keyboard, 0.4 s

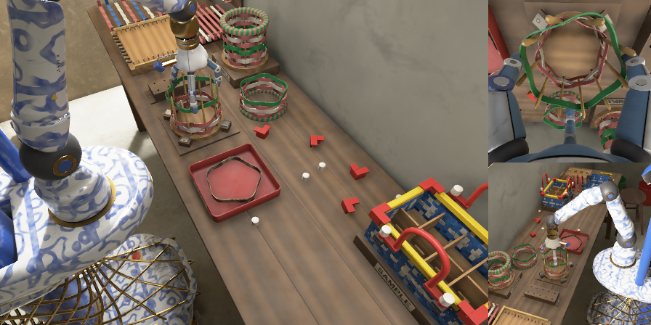R -143 623 782, 3 100 1, 2 -1 100, 136, tips 0 -79 147, 74 45 144, -53 33 147. Base. Camera 757, -1 77 63, 100 1 0

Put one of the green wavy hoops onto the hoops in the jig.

> d1 f17 s1 k1 x16 index -1 0 0 middle 1 -1 -1
